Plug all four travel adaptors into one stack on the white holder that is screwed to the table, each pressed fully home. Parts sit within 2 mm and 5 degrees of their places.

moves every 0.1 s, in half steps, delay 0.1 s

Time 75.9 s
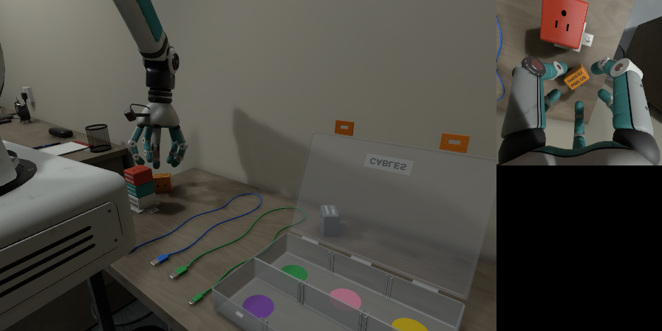C521 R439573448488598483484515598070t500457646i541487647m525535646r475535647l459487646e441449377

R511528501499504502500
R507542499
R502546496t500501500i498500500m499499500r501498500l501500500
R500544496t500504500i495501500m497496500r503496500l504501500
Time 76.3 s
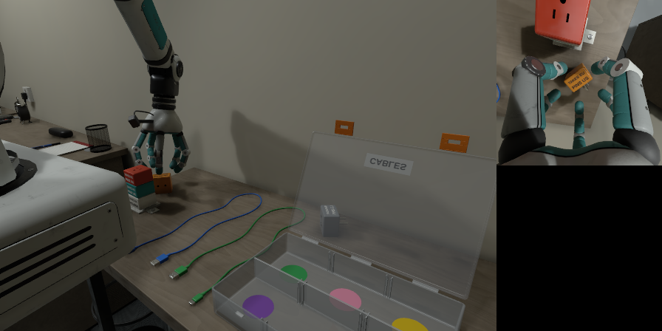C521 R440579448487598483486515598070t500457646i541487647m525535646r475535647l459487646e442454380

R500534496i496501500
R500518496t500501500i499500500m500499500r501499500l501500500
Rt500503499i494502498m497496499r504495498l504502499
R499498497t500501500i499500500m500499500r500499500l500500501
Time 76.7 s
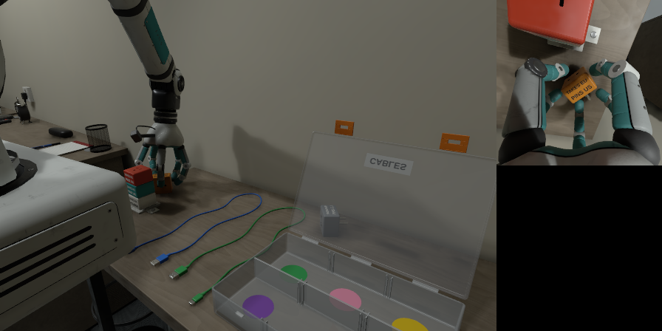C521 R440586448487598483486515598063t500460646i537488647m523532646r477531647l462487646e442457382

Ri498501500m499499500r501498500l501501500
Rt500504499i494502498m496495498r504495498l506502498
Rt500502500i498501500m499498500r501498500l502501500
Rt500503501i497501501m498497501r502497501l503501501
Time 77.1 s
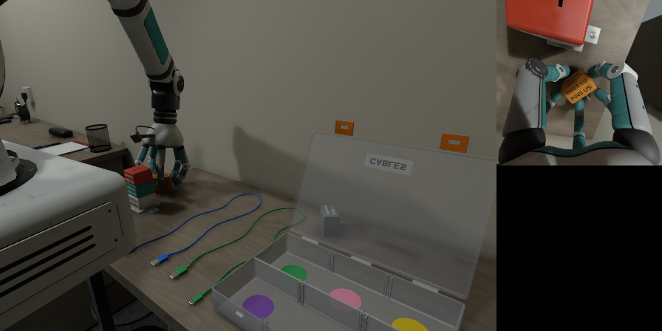C521 R440586448487598483486515598053t500464645i532490645m520528645r481527645l467489645e442457382

Rt500502501i498501501r501498501l502501501
Rt500504501i497501501m498497501r503497501l504501501
Rt500505500i495501500m497496500r503496500l505501500
Rt500505500i500499500m497496500r503496500l500499500
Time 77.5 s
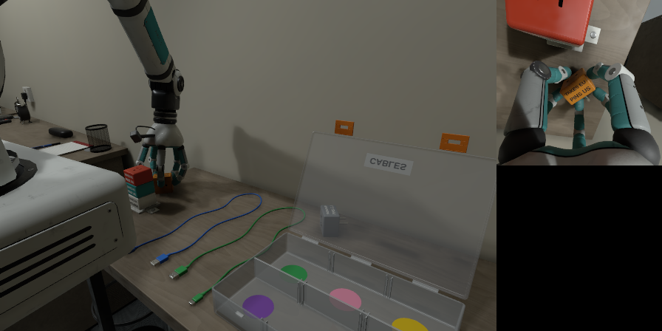C521 R440586448487598483486515598046t500468647i530490647m519525647r483524647l468490647e442457382

Rt500505500i500500499m497495500r503495500l499500500
Rt500505500m497496500r503496500
Rt500505500m497495500r503495500
Rt500505500m496495500r504495500
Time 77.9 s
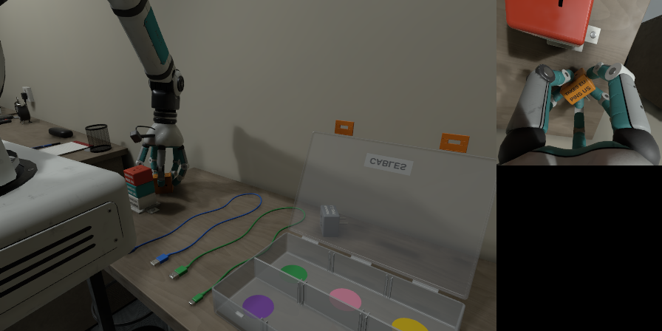C521 R440586448487598483486515598036t500473647i531490647m515521647r485520647l467490647e442457382

Rt500500499r501499499
Rt500500499m496495499
Rt500506498i495502498m497495497r505493496l507502498
Rt500511496i489503496m494492494r508488494l513504495
